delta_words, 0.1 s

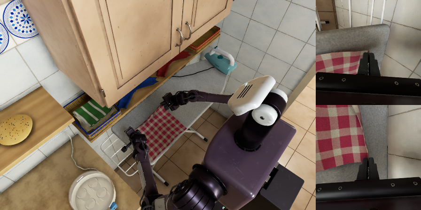R 13 1201 871, -55 75 37, -56 -66 51, 2. L -191 1201 644, -36 74 56, -56 -66 51, 2. Base. Camera 2140, -1 81 58, 100 2 0

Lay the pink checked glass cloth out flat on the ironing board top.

R left 2 down 4 away 2 tipaway 0 close 2 L left 3 down 5 away 1 tipaway 0 close 2 B500500500
